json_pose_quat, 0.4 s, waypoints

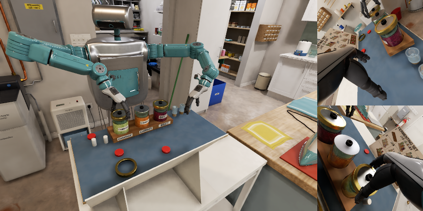R 405 -130 1044, 1 0 -100, 90 43 1, 94, tips 15 -8 123, 21 101 125, 4 101 125. L 502 261 1024, 0 -1 -100, -27 96 -1, 96, tips 15 13 123, 21 -106 124, 4 -107 125. Base. Camera 1086 -331 1480, -74 46 -49, 51 86 4
{"right": {"position": [0.405, -0.130, 1.044], "rotation": [0.003, 0.532, 0.847, 0.005], "gripper": 0.094, "thumb": [0.015, -0.008, 0.123], "index": [0.021, 0.101, 0.125], "middle": [0.004, 0.101, 0.125]}, "left": {"position": [0.502, 0.261, 1.024], "rotation": [0.001, 0.134, -0.991, 0.003], "gripper": 0.096, "thumb": [0.015, 0.013, 0.123], "index": [0.021, -0.106, 0.124], "middle": [0.004, -0.107, 0.125]}, "base": [0.000, 0.000, 0.000]}

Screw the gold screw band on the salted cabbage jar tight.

{"right": {"position": [0.405, -0.129, 1.043], "gripper": 0.070, "thumb": [0.015, 0.012, 0.128], "index": [0.020, 0.085, 0.127], "middle": [0.004, 0.090, 0.125]}, "left": {"position": [0.503, 0.261, 1.024], "middle": [0.005, -0.107, 0.125]}}
